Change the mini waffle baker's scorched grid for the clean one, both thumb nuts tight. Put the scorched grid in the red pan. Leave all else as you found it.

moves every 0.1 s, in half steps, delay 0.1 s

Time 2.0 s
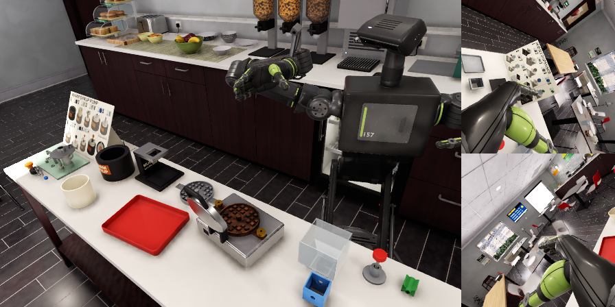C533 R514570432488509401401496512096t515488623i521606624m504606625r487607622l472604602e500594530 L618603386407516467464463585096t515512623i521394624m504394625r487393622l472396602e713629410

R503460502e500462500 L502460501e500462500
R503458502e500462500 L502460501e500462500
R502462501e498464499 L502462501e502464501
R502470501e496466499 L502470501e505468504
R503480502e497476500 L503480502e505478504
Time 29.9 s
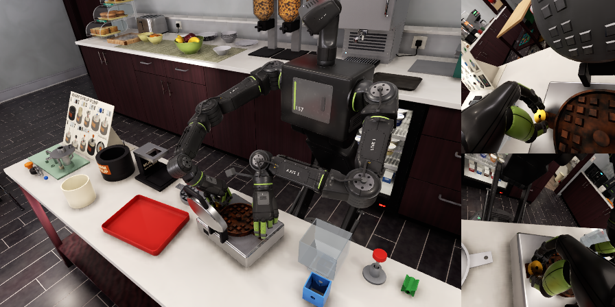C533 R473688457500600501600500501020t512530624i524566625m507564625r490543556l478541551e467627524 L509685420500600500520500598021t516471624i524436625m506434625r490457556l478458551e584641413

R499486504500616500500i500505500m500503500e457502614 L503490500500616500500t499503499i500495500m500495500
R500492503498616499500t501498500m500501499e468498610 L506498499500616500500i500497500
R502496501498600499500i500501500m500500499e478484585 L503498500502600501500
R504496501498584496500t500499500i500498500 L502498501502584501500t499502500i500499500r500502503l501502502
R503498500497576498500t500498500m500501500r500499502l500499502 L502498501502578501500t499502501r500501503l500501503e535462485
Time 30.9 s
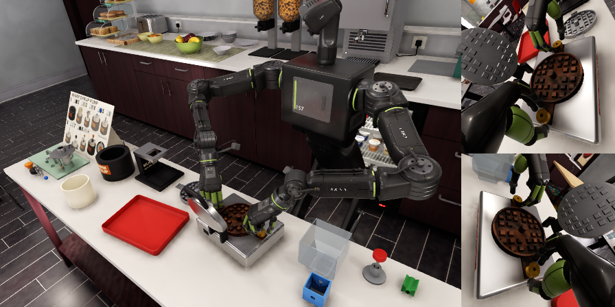C533 R474686458500600501498501400031t514523624i524570625m507570625r490541562l478539556e457619553 L509684420501600500597499477032t515477624i524430626m507429625r490459562l478461557e606625402

R502498501500572500500r500500502l501500502 L502496501502572501500
R502498501500574500500r500500502 L500496503502574501500r500500502l500500502e460528512
R503500500500588500500l500500502 L500498503501588498500e437542521
R502500501500604500500e518532430 L502500501501604498500l501500501
R502504501501612498500r500499501 L500502503501612498500r500501501
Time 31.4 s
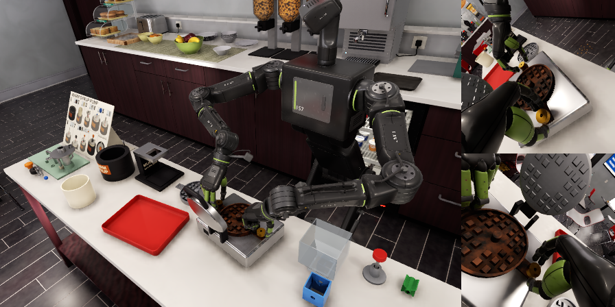C533 R474686458500600500426500433031t515524624i524570625m507570625r490541565l479539559e460627544 L509684420500600500551500414032t515477624i524430626m507429625r490459565l478461560e592631406

R502510501503614500500t500503500i500497500m500497500e536536403 L499504502500614500500t500496500i500505500m500504500
R503510502503602500500t500505500i500496500m500495500e539532413 L502504501501602498500t500495500i500507500m500505500
R503502502503580500500 L502498501500580497500m500505500
R503498502503534500500t500499500i500496500m500495500 L502496501498534499500t500496500i500502499m500505500
R503498502502486501500i500496500 L503498500496484499500t500499500i500503499m500501500e509494492
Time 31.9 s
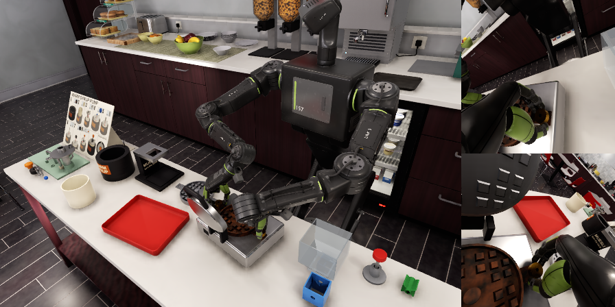C533 R474688457500600499400500503025t514526625i524566625m507565625r490540566l478539559e467634527 L508685420499600501476501403023t515473624i524435626m506434625r490460566l479461560e571628415

R502498501502438501500t501505499i500499500m500499500 L504500501496438499500t501494498i499506498m500503498r500500499l500500499
R502498501502402501500t501512498i500498500m500497499r500500498l500500498e463470575 L504500501497404500500t502488497i499509498m499505497r500500497l500500497
R502496501499388502500t501515497i499496499m499496498r500500497l501500497 L503500500499388502500t502486496i499509498m499508497
R502496501497388500500t500514496i499494498m499494497e471462584 L503500500499386502500r500500497
R502496501498398499500t500514496i499493497m500493497r500500497l501501497 L503498500498396503500t502486496r500500497l501500498
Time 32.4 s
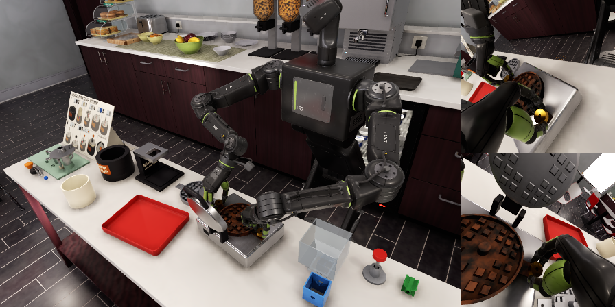C533 R474688458499600501425500434020t516529624i524565625m506564625r490540564l479539557e461629541 L509685420501600500548499412019t515470624i524437625m506435625r490460563l479461557e588630407

R500494500498412499500r500500497 L503498500499410504500i498508498l501499498e568488482
R500494500497420500500t500513496i499491497m500492497l500500498e489458530 L501498498500418503500r500500497l501499498
R500494500497428500500i499491498r500500497l500500498 L503498500499426502500r500500497l500500498
R500494500498436499500l500500498 L502498501499434502500e526516503
R500492500498440499500 L502498501499438502500r500499497l500500498e517532508
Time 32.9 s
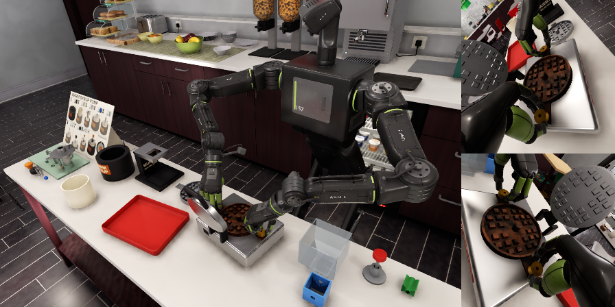C533 R474688458500600501499501400019t516530624i524565625m506563625r490540559l479540554e457617552 L509685420500600500598500478019t515470624i524437626m506435625r490460559l479460554e607629403

R498494499499440502500t499513496r500501498l500501498 L502498501499440502500t501488497i499507498l500499498
R498494499499440502500 L500498500499440502500
R498494499500440500500e507538485 L500498500499438502500r499499499l500499499
R498494499498438499500r499501499l500501499 L500496500499436502500t500491497i499506498m500505498r499499499l500499499
R498494499498432499500 L500496500500432500500t500489497
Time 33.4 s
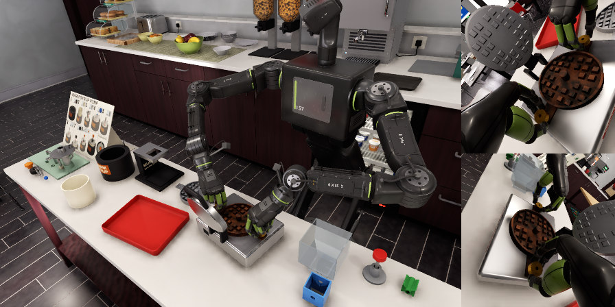C533 R474688458499600501554501416019t516530624i525565625m506563625r490541557l478541552e458621549 L509685420499600500593500536019t515471624i524437626m506436625r490459557l478459552e606636405

R500494500500416500500 L500496500498416499500r500498499
R500496500500402500500t498513496r500501499 L500496503497402500500
R500496500500392500500e532506392 L499494502499392502500t501488497i498506498m500506498e412532537
R502496501500388500500 L499494502499388502500t502486496i498507498
R503496500500402500500 L500494503497404500500m500507497
